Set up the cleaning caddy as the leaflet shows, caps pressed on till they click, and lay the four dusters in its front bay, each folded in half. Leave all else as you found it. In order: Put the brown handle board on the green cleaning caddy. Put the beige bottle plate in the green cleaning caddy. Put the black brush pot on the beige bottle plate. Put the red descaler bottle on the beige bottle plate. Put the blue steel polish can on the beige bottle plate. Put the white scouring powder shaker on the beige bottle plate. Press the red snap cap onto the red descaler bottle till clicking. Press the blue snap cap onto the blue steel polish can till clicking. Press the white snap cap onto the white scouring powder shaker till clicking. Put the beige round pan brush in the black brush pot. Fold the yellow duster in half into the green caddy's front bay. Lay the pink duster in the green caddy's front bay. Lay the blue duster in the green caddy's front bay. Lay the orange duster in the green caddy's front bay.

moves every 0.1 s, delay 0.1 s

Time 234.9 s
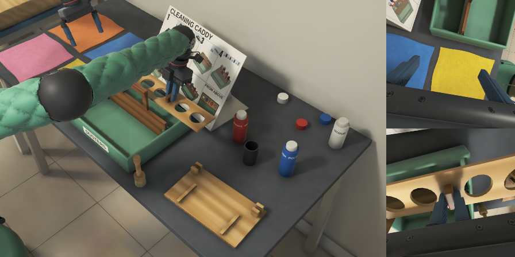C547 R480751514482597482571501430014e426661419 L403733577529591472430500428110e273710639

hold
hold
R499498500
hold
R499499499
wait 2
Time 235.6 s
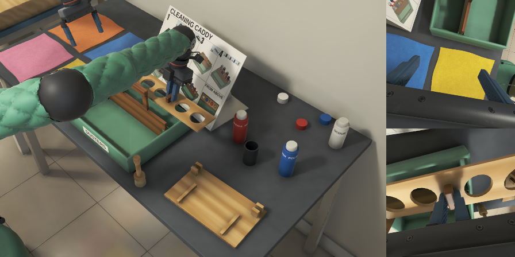C547 R480751514482597482571501430014e426661419 L403733577529591472430500428110e273710639

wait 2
R498497499
R497497498 L498498499 B501499501
B502498502
R497498498 L498499498 B502497502
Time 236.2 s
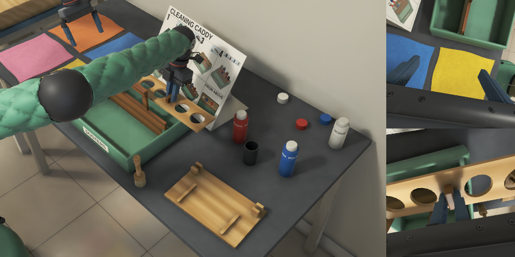C547 R480751514482597482571501430014e426661419 L403733577529591472430500428110e273710639

R496499497499501500500 L497499498500501500500 B502497502
R495498495 L497499497 B503497503
R494497495500501500500 L496498497 B504496504
R495497495 L496499497 B505495505
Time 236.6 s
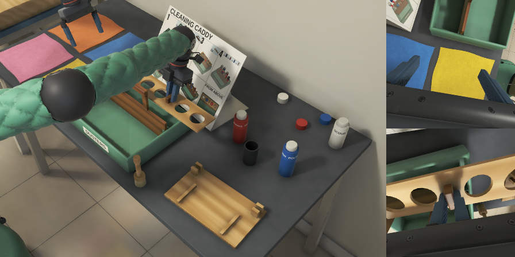C547 R480751514482597482571500430014e428660418 L403733577529591472430500428110e273710639

R495499494500501500500 L496498496500501500500 B505495505
R494498493 L496498496 B505494505
R493498492500501500500 L495499495500502500500 B505494505
R492497492 L495498495 B506493506
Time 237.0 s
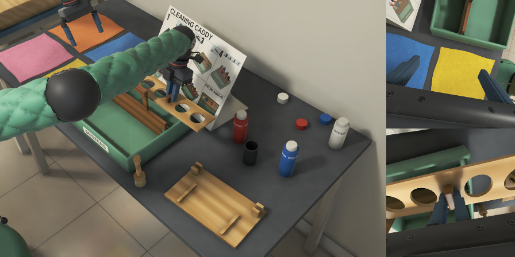C547 R480752515482597482571500430014e431659417 L403733577529591472431500428110e273710639

R491497492500502500500 L495498495 B507492507
R492497492 L495499496500501500500 B507492507
R491498491500502500500 L494499495500502500500 B507492507
R490498490 L493499494 B508491508
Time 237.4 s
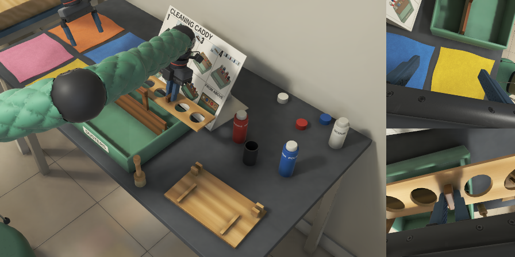C547 R480751515482597482571500430014e436658415 L403733577529592472430500428110e273710639

R490497489500502500500 L493498494500502499500 B509490509
R490498489 L494499494 B509490509
R490499488500502500500 L494499494500502500500 B509490509
R489498488500502500500 L493498493 B509490509
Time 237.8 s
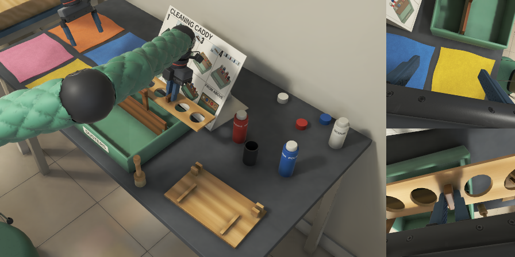C547 R480751515482597482571500430014e442657413 L403733578530591472431500428110e273711638

R488497488500502500500 L492498493500502500500e503501499 B509489510
R488497488500502500500 L492498493500502500500e500502500 B510488511
R488498487 L492499493499502500500e500501500 B511488511
R488498487500502500500 L493499493499502500500e503502499 B511488510
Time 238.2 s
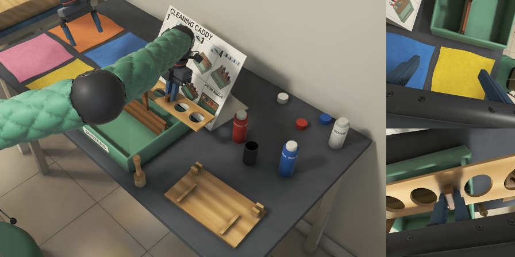C547 R480751515482597482571500430014e449655411 L403733578529591472431500428110e272710638

R487498487500502500500 L492499493500503500500e503505499 B511488511
R487497486500503500500 L492498492e503504499 B511488511
R487497486 L491498492500502500500 B511487511
R487498485499502500500 L491499492500502500500 B511487512
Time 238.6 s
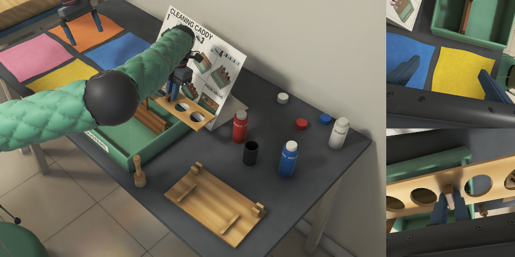C547 R480751515482597482571500430014e454655410 L403733578529591472431500428110e272710638

R487498485500502500500 L492498491500503500500 B512487512
R486497486500503500500 L491499492500503500500 B512486512
R486498486 L492499492500503500500 B512486512
R486498485499502501500 L491499491500502500500 B512486513
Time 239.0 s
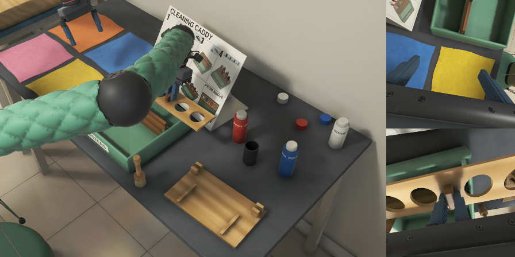C547 R480751516482597482571500430014e462654408 L403733578529591472430500428110e272711637

R485497484500503500500 L491498491500502500500 B513486513
R485498485500503500500 L491499492500502500500 B513486512
R486498485500502500500e501504491 L491499492500503500500 B513487512
R486498485500502500500e501504492 L491499491500503500500 B512486513
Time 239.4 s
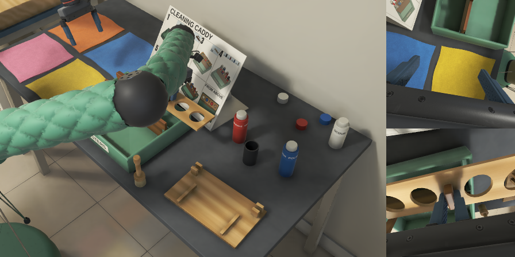C547 R480751516482597482571500430014e470654407 L403733578529591472431500428110e272711636

R486498485500503500500e501505491 L491498492 B512486513
R486497485500503500500 L491498491500502500500 B512486512
R486498484 L491498491499503500500 B513486512
R486498485500502500500 L492499491499503500500 B512486512
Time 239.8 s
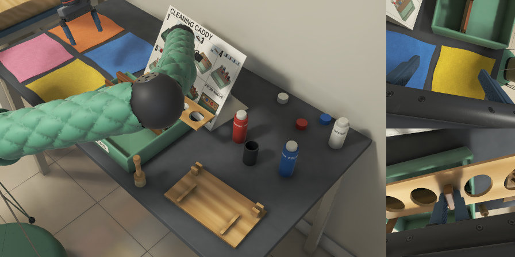C547 R480751516482597482571500430014e479655407 L403733579529592472431500428110e271711635

R486498485499503500500 L491499492500502500500 B512486513
R486498485499503500500 L491498492500502500500 B512487512
R486497485500502500500 L491498492500503500500 B512487512
R487498486500502500500 L492499491 B512487512
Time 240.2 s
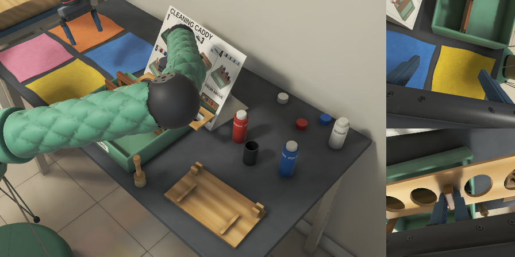C547 R480751516482597482571500430014e489655407 L403733579529591472431500428110e271712634

R487498486500502500500 L492499491500502500500 B512487512
R488498486500502500500 L492499492500502500500 B511487511
R487497486500502500500e501506493 L492499493500503500500e498500500 B511487511
R487498486500502500500 L492498492 B511488511
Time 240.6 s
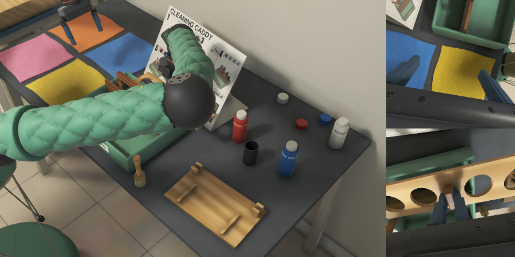C547 R480751517482597482572500430014e495655407 L403733579529591472431500428110e271712634

R488498487500502500500 L492498493500502500500 B510489510
R488498488500502500500 L492499493500502499500 B510489510
R489498488500502500500 L492499493500502499500 B510489510
R488498488500502500500 L493498493500502500500 B510489510
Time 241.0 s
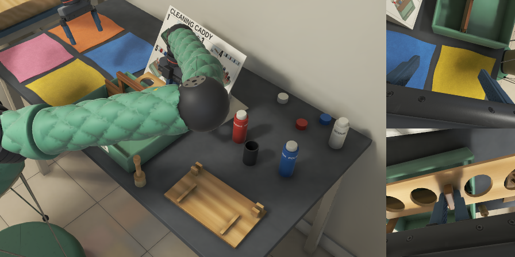C547 R480751517482597482572500430014e504658407 L402733580530591472431500428110e269712633

R489498488499502500500 L494499493 B509489510
R490498489499502500500 L494499493500502500500 B509490509
R490498489500502500500 L493499494500502500500 B509490509
R491498490 L494499495500502500500 B508491508
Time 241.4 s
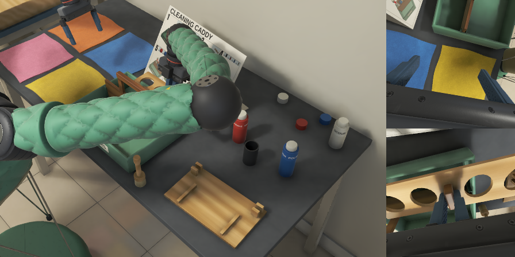C547 R480751518482597482572500430014e510658409 L402733580529591472431500428110e269712632

R491498490500501500500 L494499494 B507492508
R491497491500501500500 L494498494500501500500 B507492507
R491498492500502500500 L494498495500502500500 B507492506
R493498492e502505499 L495499496 B506493506
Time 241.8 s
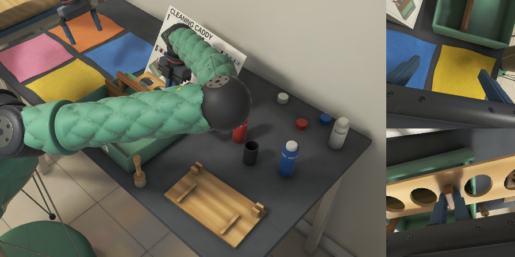C547 R480751518482597482572500430014e515660410 L402733580529591472431500427110e269712631

R494499492 L496499496 B505494506
R493498493500501500500 L495499496500501500500 B505494506
R493498494 L495499496 B505495505
R494498495500501500500 L496499497 B505495504
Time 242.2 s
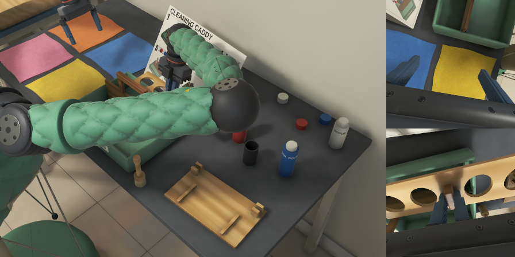C547 R480751518482597482572500430014e519662410 L402733580529592472431500428110e269712631

R495498495 L497499497500501500500 B504496503
R496498495 L497498497 B503496503
R496498496500501500500 L497498497 B502497503
R496497497 L497498498 B502498502
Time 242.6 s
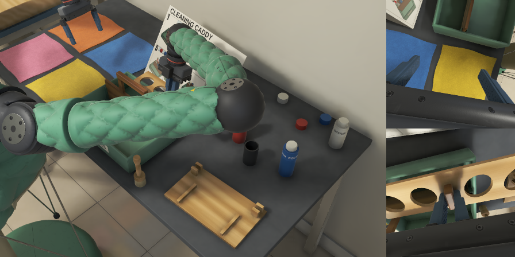C547 R480751518482597482572500430014e522662411 L402733580529592472431500428110e269712630

R497497498 L497499499 B502498502
R498498499
hold
hold
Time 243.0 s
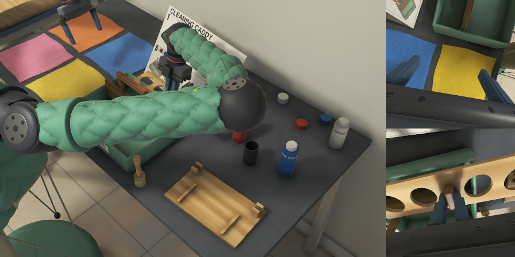C547 R480751518482597482572500430014e523662411 L402733580529592472431500427110e269712630

hold
R496498502
R493499505
R487499510
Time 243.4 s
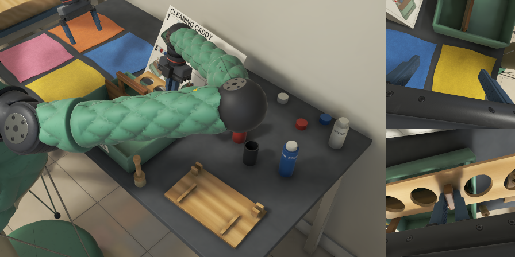C547 R479751518482597482572500430014e523662412 L402733580529592472431500427110e269712630

R482499514
R477500518
R474500521
R472500522e497486544
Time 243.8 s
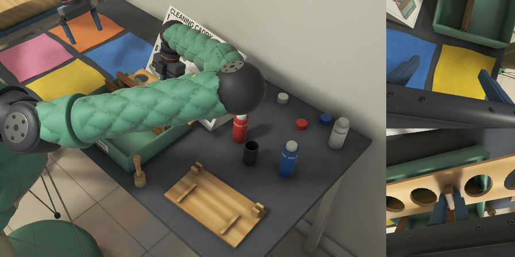C547 R473752524482597481572500430014e522656421 L402733580529592472431500427110e269712630

R473501521500501501500e497490543
R474506518e497493541
R476512514e497496539
R482518506e499503530
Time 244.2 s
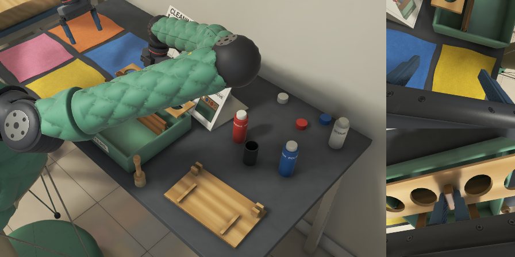C547 R461754534481596481571500430014e520651440 L402733580529592472431500427110e269712630

R488520499e501507521
R494515495
R497509496
R498503498
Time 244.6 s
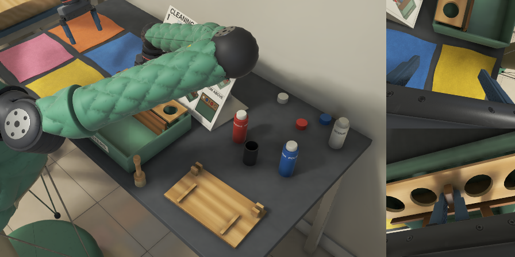C547 R457762534481596482571501430014e521652444 L402733580529592472431500427110e269712630

hold
hold
R499499499
R499500499
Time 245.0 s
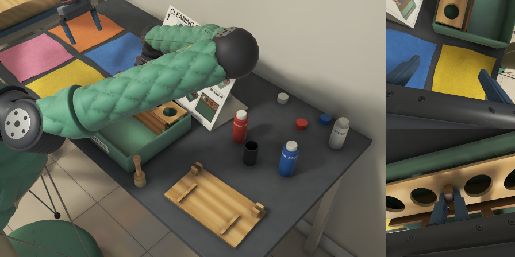C547 R457763534481596482571501430014e521652444 L402733580529592472431500427110e269712630

R499502499
R499503500
R499505500
R499505500
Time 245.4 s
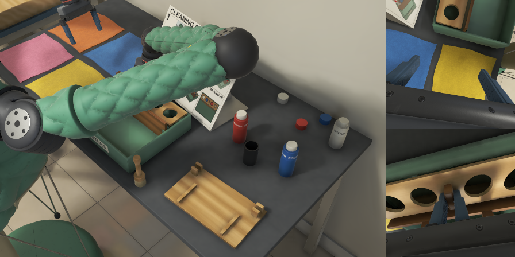C547 R457764534481596482571501430014e521653445 L402733580529592472431500427110e269712630

R499506499
R499507499499500500500
R500506500
hold
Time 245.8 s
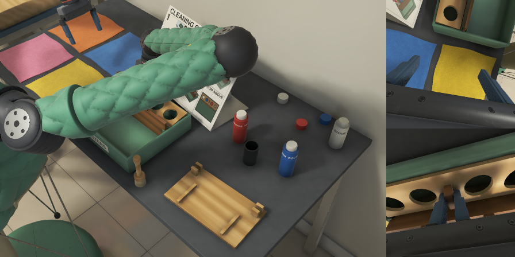C547 R457767533482597481571500430014e521653446 L402733580529592472431500427110e269712630

R500502500
hold
hold
hold
